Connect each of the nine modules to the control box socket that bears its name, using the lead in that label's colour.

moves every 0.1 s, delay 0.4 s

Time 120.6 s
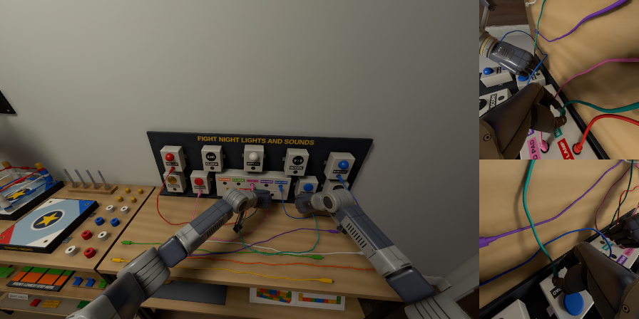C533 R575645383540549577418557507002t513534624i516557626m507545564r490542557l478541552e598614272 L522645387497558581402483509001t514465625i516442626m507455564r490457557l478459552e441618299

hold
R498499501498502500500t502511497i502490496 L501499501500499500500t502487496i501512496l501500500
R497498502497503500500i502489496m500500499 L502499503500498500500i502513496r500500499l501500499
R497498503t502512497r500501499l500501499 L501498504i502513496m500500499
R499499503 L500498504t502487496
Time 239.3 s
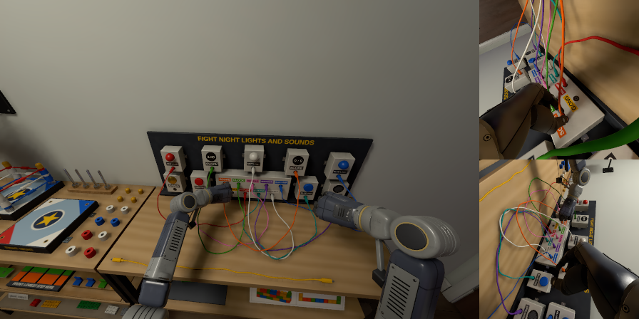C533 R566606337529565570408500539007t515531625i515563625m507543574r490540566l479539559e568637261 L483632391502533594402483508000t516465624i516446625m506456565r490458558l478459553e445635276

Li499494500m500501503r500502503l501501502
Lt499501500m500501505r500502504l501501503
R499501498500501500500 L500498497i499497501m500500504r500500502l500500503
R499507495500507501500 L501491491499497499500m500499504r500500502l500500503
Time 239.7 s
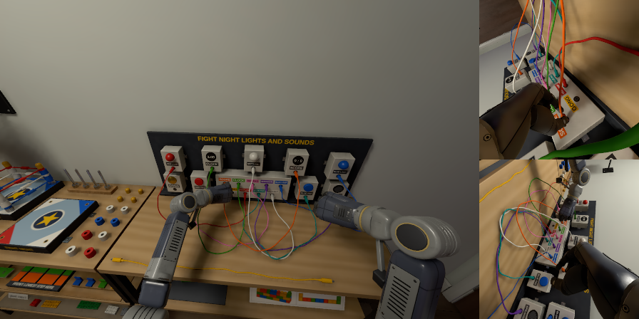C533 R566605337529565570408500539007t515531625i515563625m507543574r490540566l479539559e568637261 L483632391502533595402483508004t516468624i516443625m506456565r489457558l478459553e445635276

R499514491499513502500 L502485483499494499500i500499500m500499503r500500502
R499517487497515501500 L500486471500490498500m500500502
R499517486496515499500 L496491461499487498500m500500502r500500502l501500501
R499513488495514499500 L491495455499484500500r500500502
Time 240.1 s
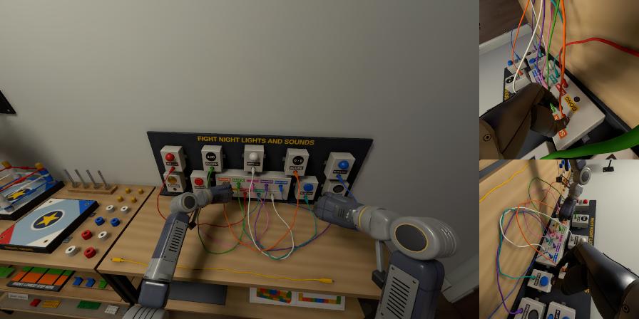C533 R566607336532565569410499543007t515531625i515563625m507543574r490540566l479539559e566638258 L483631389501533594402484507008t515470624i515437626m506456570r490459562l478460557e445636275

R499510490494512499500 L487498452499483501500m500500502
R500509491494510499500 L484499452498482500500r500500501l500501501
R500509491494510499500 L482499453498482500500r500501501
R500510490496510498500 L480499457498482500500
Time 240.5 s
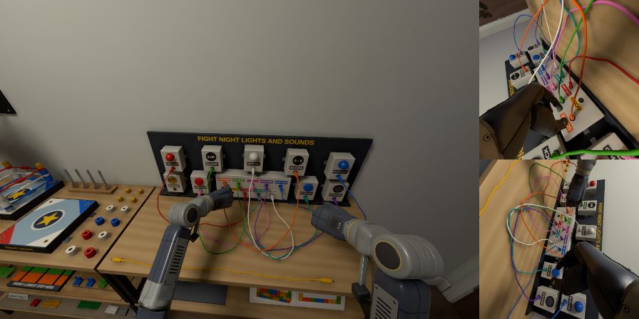C533 R566614331546569556421502561007t515531625i515563625m507543574r490540566l479539559e561641250 L481627374484535592402485488008t515470624i515437625m507456573r490459564l478460558e447641262

R499511489497510498500 L477499461498481500500l501500500
R499512489499511498500 L470500467498481499500
R499512489500512498500 L463501474499482497500
R499512488501512498500 L456502479499482496500
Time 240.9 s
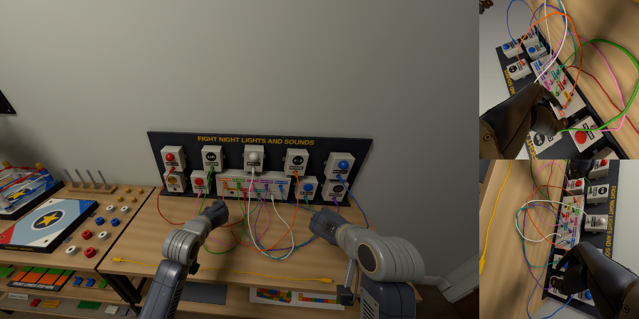C533 R566618328554572544430508571007t515531625i515563625m507543574r490540566l479539559e560641250 L473626356463537585407485467008t515470624i515437625m507456574r490460566l478461559e447643248

R499512488501511499500 L453501481499483496500
R499512489502511499500 L452501483499484496500
R500512489502511499500 L452502485500484496500
R500512490502511499500 L451502487500484495500
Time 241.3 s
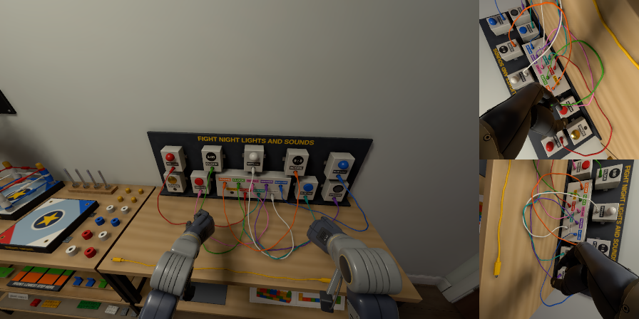C533 R566624322563570532446511583007t515531625i515563625m507543574r490540566l479539559e556643240 L456627341441541569421487440008t515470624i515437625m507456574r490460566l479461559e445642231

R500512490503511499500 L451502487500484495500
R500512490503511499500 L450502488500484496500
R500513490503511499500 L450502489500484495500
R500513491503512499500 L450503490501484495500
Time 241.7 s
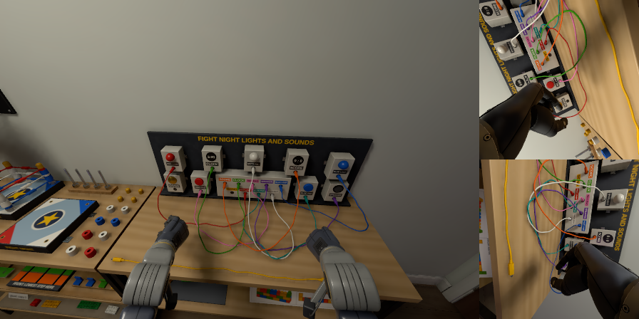C533 R567629318568569524459509591007t515531625i515563625m507543574r490540566l479539559e554643232 L437627335430545556435491425008t515470624i515437625m507456574r490460566l479461559e447641225

R500515492503513499500 L451505491501484495500
R500517494504514498500 L459509495502483494500
R500520497505515497500 L469514499504483494500
R500521499506515496500 L477524501505484495500
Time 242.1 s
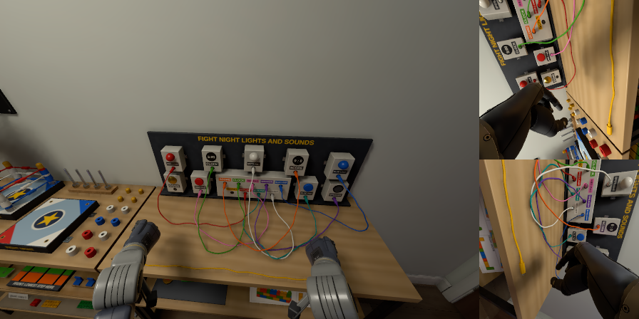C533 R567634314573567515475506597007t515531625i515563625m507543574r490540566l479539559e553642223 L414629330423551538454496411008t515470624i515437625m507456574r490460566l479461559e450641225

R501520500506514496500 L483534501504486495500
R501515500505510496500 L491534500503490497500
R500508500504506496500 L497527500503495499500
R499503499 L500515499
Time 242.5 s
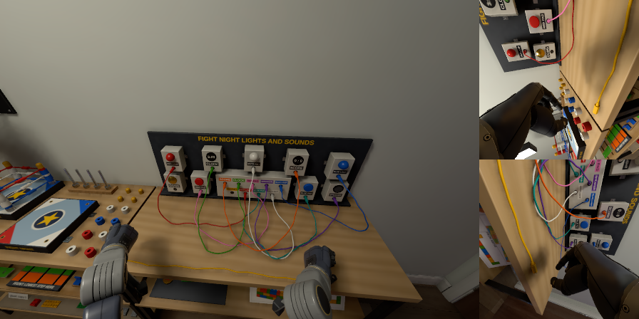C533 R567644311577563501499498600007t515531625i515563625m507543574r490540566l479539559e554642219 L397636328420557518481504402008t515470624i515437625m507456574r490460566l479461559e452642229

R500501499501500500500
hold
hold
R500499499
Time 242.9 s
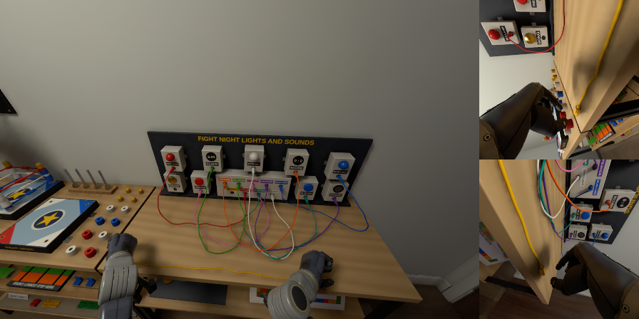C533 R567648311581559497510493599007t515531625i515563625m507543574r490540566l479539559e554642220 L394648328420559512490508401008t515470624i515437625m507456574r490460566l479461559e452641226

hold
R500505499500501500500 L500505500
R501515500500502500500 L500515501
R502520500 L501519501
R501517499 L501516500
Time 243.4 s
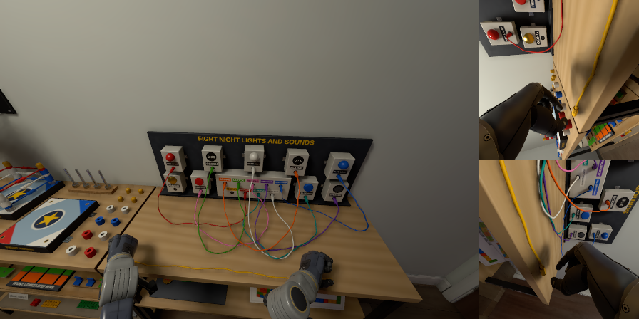C533 R567648311580559497509492599007t515531625i515563625m507543574r490540566l479539559e554642219 L394648328420559513490508401008t515470624i515437625m507456574r490460566l479461559e452641226

R500511498 L500510499
R500506499 L500506498
R500503499 L500504499
hold
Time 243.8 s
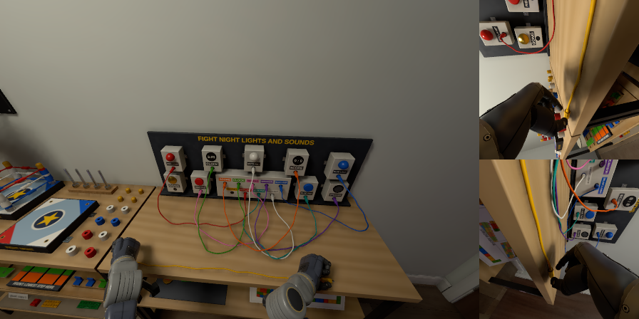C533 R568655312580559496511492599007t515531625i515563625m507543574r490540566l479539559e554641218 L394655329420559513490508401008t515470624i515437625m507456574r490460566l479461559e453641224

Rt503499500
Rt503505500i500496500 Lt503497500i500503500
Lt503496500i500504500
Rt503506500i501495500 Li500504500
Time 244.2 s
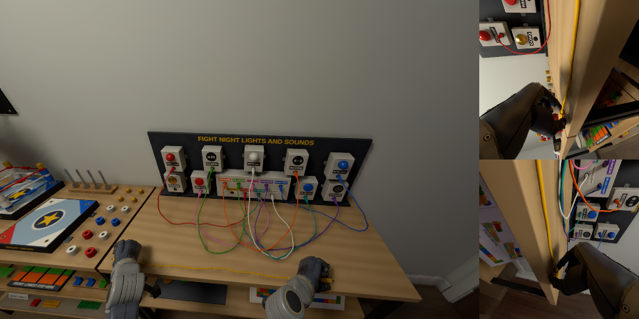C533 R567656312580559496511492599007t513531624i515563625m507543574r490540566l479539559e554641218 L394657329420559513490508401007t512469624i515437625m507456574r490460566l479461559e453641224

Rt503506500i501495500 Lt503495500i501505500
Rt503503499i500498499 Li501506500
Rt503507498i501494498m500500499r500500499l500500499 Lt503500500i501506500
Rt504513496i502489496m500500497r500500497l500500497 Lt503495499i501506498m500500499
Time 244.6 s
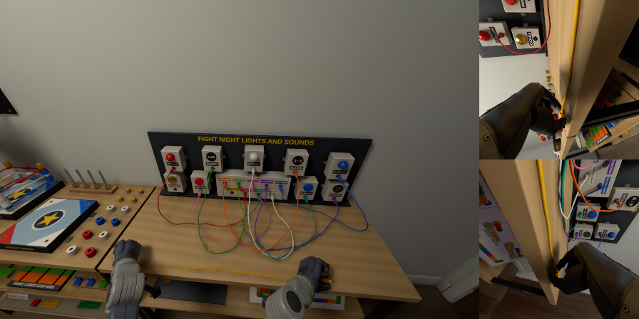C533 R567656312580559496511492599002t512534625i516560626m507543574r490540566l479539559e554641218 L394657329420559513490508401004t512467624i515439626m507456574r490460566l479461559e453641224

Rt504516495i503486495l501500497 Lt503489497i502510496m500500497r500499498l500500498
Rt503514495i502486495m500500497r500500497 Lt504484495i503514494r500500497
Rt503514495m500500497r500500497l501501498 Lm500500497r500500497l501500497
Rm500500497l500500498 Li502516494m500500497r500500497
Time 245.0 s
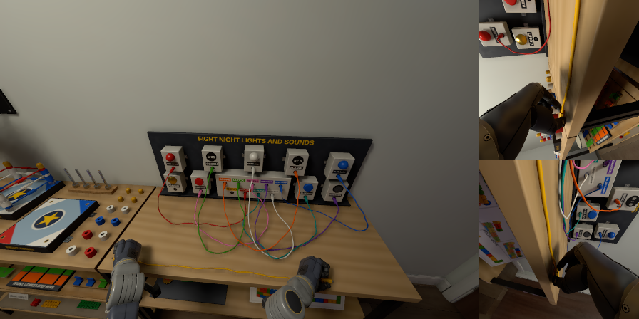C533 R567656312580559496511492599000t513536624i516559625m507543573r490540565l479539558e554641218 L394656329420559513490508401002t513466624i516442626m507456574r490460566l479461559e453641224

Rm500500497r500500497l500500498 Li502516494m500500497r500500497l501499498
Rm500500497l500500498 Lm500500497r500500497l500500498
R500500499m500500497r500501497l500501498 L500501498
R498494499500497500500 L500494498498503501500m500500497r500499497l500500498
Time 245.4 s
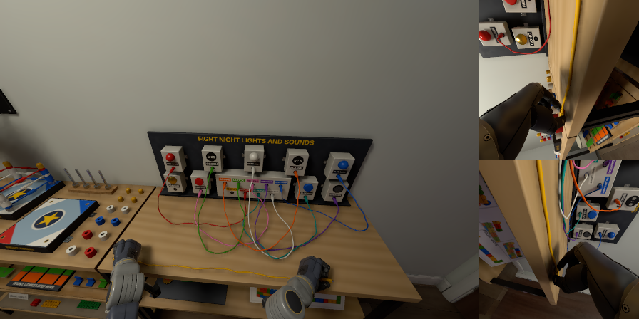C533 R567656312580559496511492599000t513537624i516559625m507543569r490540561l479540555e554641218 L394656329420559513490509401000t513464624i516442626m507456570r490460562l479461556e453641224

R495485500500494500500m500500497r500501498l500501498 L501487499497506502500
R491475505500491500500t502509497i502489496m500501498r500501498 L503482503496508503500t502488496i502513495m500500497r500499498l500499498
R487470510500489500500t502506499i501493498l500501499 L505483507494510505500t501492498i502509497m500500497r500499498
R483466517500487500500r499501500 L507485513492512506500t500494498i501507498l500499499
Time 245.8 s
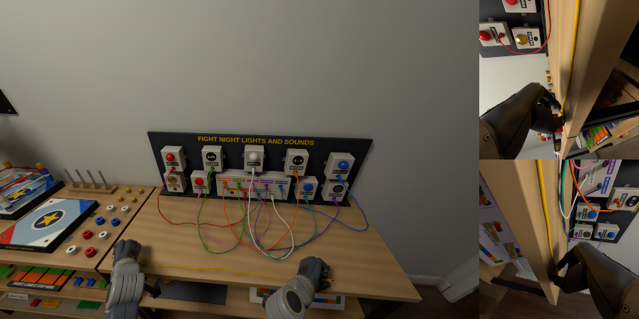C533 R567656311580559497509492599000t513537624i516559625m507544565r490541558l479540553e554641217 L394656329420559514488507401000t514464624i516442626m507456567r490460559l479460554e453641224

R479465522500485500500t502507498m500500501l500500501 L508486518491514507500t501493498m500499500r500499500
R476467524500484500500r500501501 L508487520491514508500m500500501
R475472523500484500500t501508498i501492498 L508490520491514508500t501492498i501508498l501500501
R475478521501484500500t501507498i501493498 L508492520491515507500
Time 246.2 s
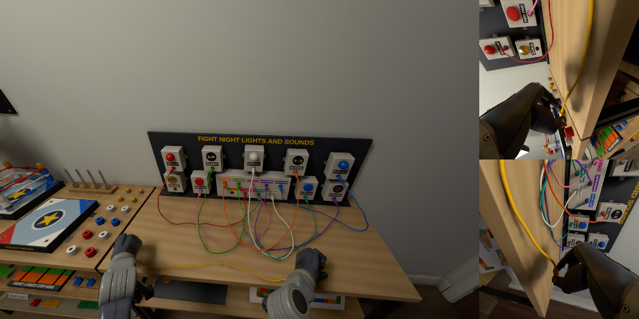C533 R562643317580559510493492599001t513535625i516559625m507544563r490542556l478542551e554642221 L396649333419555521473497404001t514465624i516442626m507456563r490458557l478459552e451642228

R473484520501484501500t501509497i501491497 L509494520491515507500
R469491517500483501500t501507498i501493498 L510497520492515507500t501490497i502510496
R465497515500483500500 L511500521493516507500t501492498i502508497m500500499l500500499
R461501513500482500500 L511501521494516507500t501490497i502509497r500499499
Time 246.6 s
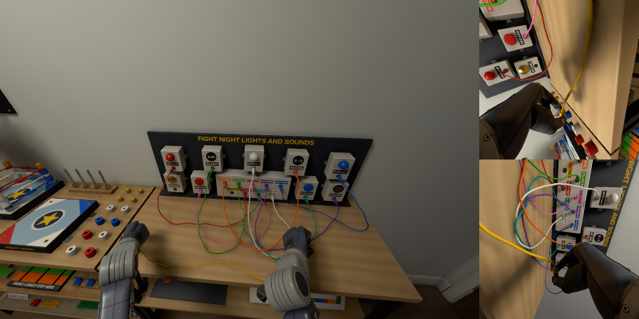C533 R552632327576559526472493596001t513535625i516559626m507544564r490542557l478541552e555643232 L399645341418549530457482412002t514465624i516442626m507456564r490458557l478459552e450643236

R458501511501482501500 L511500521494516507500t501489497i501510497m500499499l500499499
R456501510501482501500t502508498 L512500521495517507500t501490497i501509497
R455502509500482500500 L513501522495517506500t501492498i501508498
R455502509500482500500 L513501522495517506500t501493498i501507498
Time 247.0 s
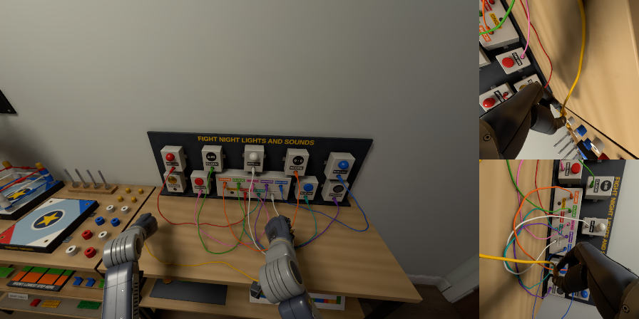C533 R535629336565560547446493584001t513535624i516559626m507544564r490542557l478541552e555643241 L404644352422544545439465429001t513465624i517442626m507456564r490458557l478459552e448643248

R455502510500482501500t502509497i502491497 L512500522496518506500t501492498i501508497m500501501r500500501l500501501
R455503511500481501500t502511497i502489496m499501499r500500499l501500499 L512501522496518505500t501493498
R457503512501481501500t502512496i502488495 L512501524495517505500
R462503515501481501500t502514496i502487495 L511500526495517504500t503493498m500500501
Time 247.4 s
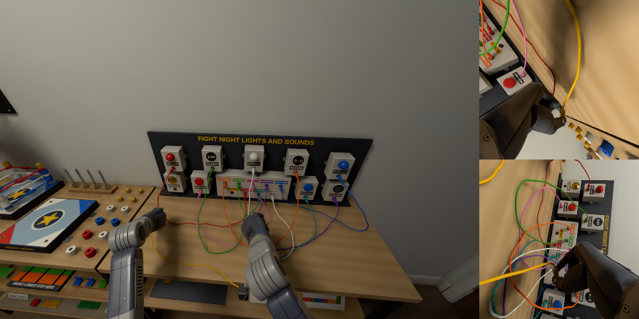C533 R517630341552559561428492569001t513535624i516559626m507544564r490542557l478541552e555642246 L410644361430542558429455447002t513465624i516442626m507455563r490457556l478458551e447642254

R467504519500481500500t502515495i502486495r499501499 L510500527495517503500r500501500
R480507527500482500500 L507500528496516502500t502491497i501509497
R493510534500484501500t503515495l500501500 L504499529496515501500t501492498i501507498
R501511538500487501500e513488525 L503498526496512500500
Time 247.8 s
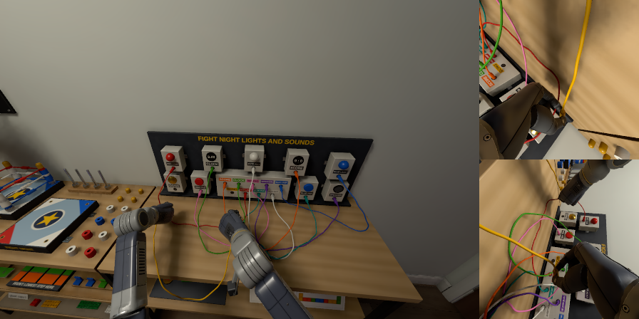C533 R495632348530559575410492543001t513536624i516558625m506545563r490542557l479541551e554640256 L416645374446542574421445474002t514466624i516442625m507456564r490457557l478459552e444639267

R503512539500489501500 L503498521497510500500i501508498
R504513539501492501500 L502499517498508500500i501508498
R504513538501494500500 L501499514498506500500
R505512538500495500500 L501499511499505499500
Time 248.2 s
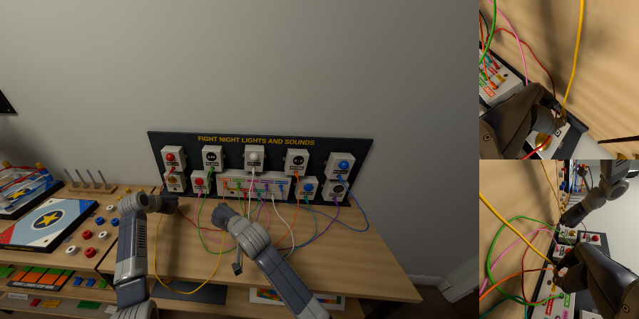C533 R488635360513560579403492523001t512536624i516558625m506545563r490543556l478542551e555637263 L418645385461545580419442493002t515466624i516442626m507456565r490458557l478459552e440634277

R505512538500496501500 L501499509499503499500
R505510531 L501499506500502500500
R503507522 L501498504
R502503511t504513496i502488496m500500499
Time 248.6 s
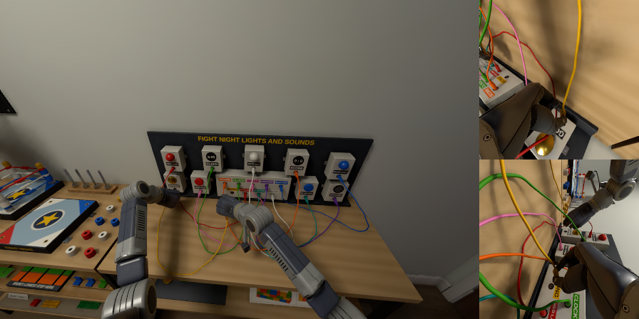C533 R489642379503560580401492510001t512536624i516558625m506545563r489543556l478542551e560628278 L419646394471548583418443505002t515466625i516442626m507456565r490458557l478459552e436627287

R501500502t504509498i501493498
Rt503507498i500494498m500499500l500499500
Rm500499502r500499501l500499501
Rt502508498i501493498
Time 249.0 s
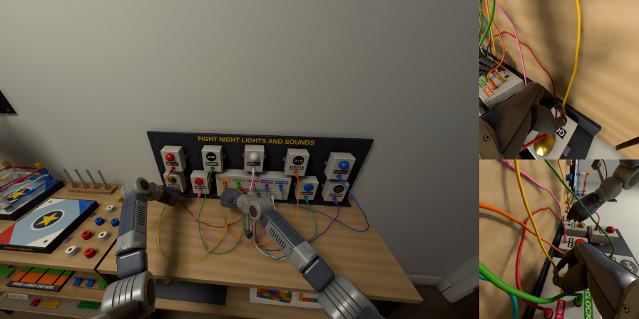C533 R490645390502559580401491509001t512536624i516558625m506545563r489543556l478542551e559623285 L419646396473549583418443507002t515466625i516442626m507456565r490458557l478459552e436626289

hold
L501499499
L502499499
hold
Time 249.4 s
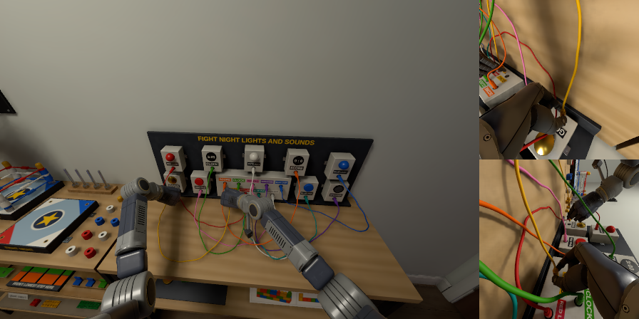C533 R490645390502559580401491509001t514536624i516559626m506544564r490542557l478541552e559623285 L420646396473548583418443507002t515466625i516442626m507456565r490458557l478459552e436626289

hold
hold
R502499502498499495500t502511497i501489497l501500500 L502499501500501500500t501489497i501511496
R503498505497497491500i501489496m500501499 L504499504t501488497i502512496m500500499r499499499
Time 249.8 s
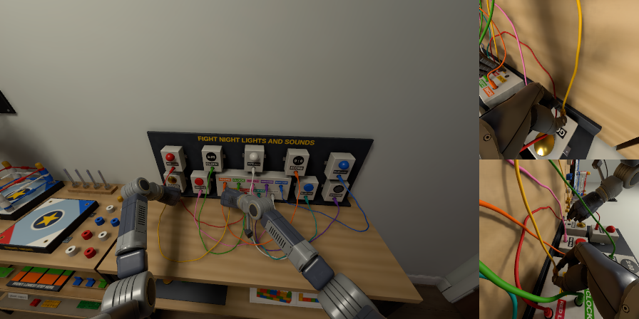C533 R490645390502559580401491509001t514536625i516559626m506544564r490542557l478541552e560623285 L420646396473549583418443507002t515466625i516442626m507456565r490458557l478459552e436626289

R502498505498498493500t502512496i502488496r500501499l500500499 L503499505l501499499
R502499504 L502499503t501488496m500499498
R501499503m500500499 L501499503r500500499
R501499503l501501500 L501499503t501488496i501512496l500500499
R501499504 L502499504
